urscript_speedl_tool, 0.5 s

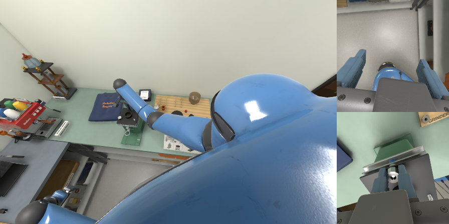R -285 676 511, 0 100 0, 95 0 -30, 21. L -517 709 -38, -32 94 12, 37 1 93, 94. Base. Head -38 55. Camera 1701, 0 82 57, 100 0 0

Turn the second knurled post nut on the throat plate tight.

speedl(in_tool([0.000, -0.001, 0.000, 0.00, 0.00, 1.95]), a=5) # right
rq_move(221) # right
speedl(in_tool([0.000, 0.000, 0.000, 0.00, 0.00, 0.00]), a=5) # left
rq_move(0) # left
set_base([0.000, 0.000, 0.000])
set_head([0.00, 0.00])
